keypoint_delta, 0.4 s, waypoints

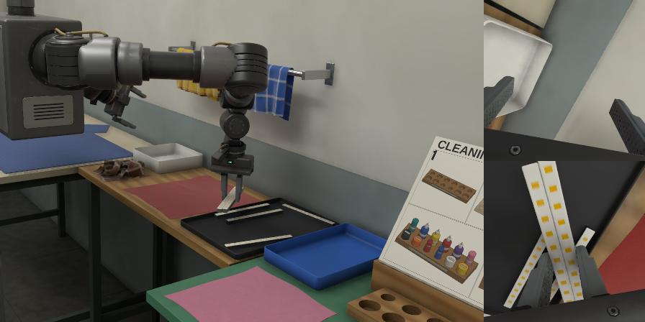R -2 525 1485, 1 100 0, -97 0 23, 27. L -357 401 2009, 62 50 61, 22 -85 47, 110. Base. Camera 598, 1 27 96, 100 -5 0

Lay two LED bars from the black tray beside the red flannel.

R421496578494500522505500478 L500500500 B500500500
